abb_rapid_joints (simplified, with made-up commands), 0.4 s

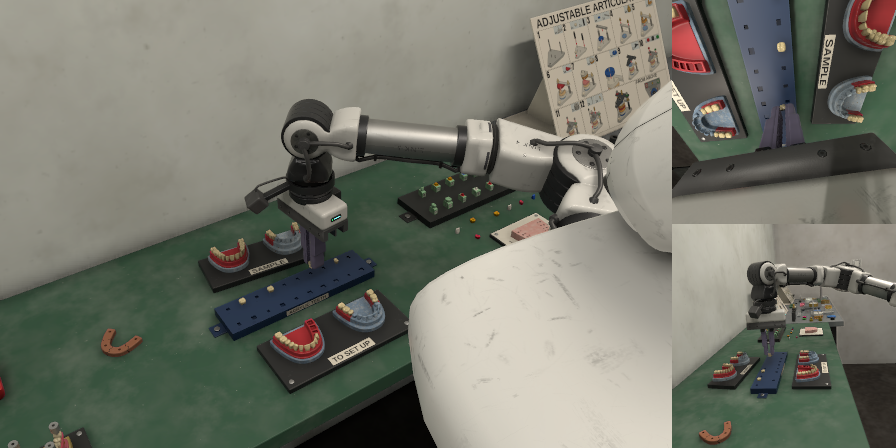R joints 41 103 -83 102 -75 94 -46, 720 101 50, 0 0 -100, 95 32 0, 7. Torso joints 459. Base. Camera -19 338 689, 75 -28 -60, -36 -93 -1
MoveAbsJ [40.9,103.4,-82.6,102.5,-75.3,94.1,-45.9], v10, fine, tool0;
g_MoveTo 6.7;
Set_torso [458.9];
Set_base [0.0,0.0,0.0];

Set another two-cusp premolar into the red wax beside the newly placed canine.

MoveAbsJ [41.9,103.3,-79.1,108.5,-73.9,95.7,-57.3], v100, fine, tool0;
g_MoveTo 0.0;
Set_base [0.1,0.0,0.0];
